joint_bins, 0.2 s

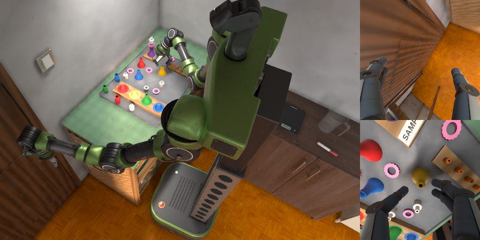R joints 45 16 85 39 -92 105, 483 -523 93, 0 0 -100, -82 -57 0, 47, tips 0 -33 146, 12 31 147, -12 31 147. L joints 12 35 64 0 -111 0, 706 354 145, 47 10 -88, -86 -18 -48, 126, tips 0 75 145, 12 -74 147, -12 -74 147. Torso joints 718. Base. Camera 4 596 1325, 14 -53 -84, -92 -39 9

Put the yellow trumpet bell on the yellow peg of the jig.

128 127 122 128 135 125 75 128 133 127 128 124 128 128 124 128 128 128 128 128 128 128 255 128 128 128 128 128 128 128 128 128 128 128 128 128
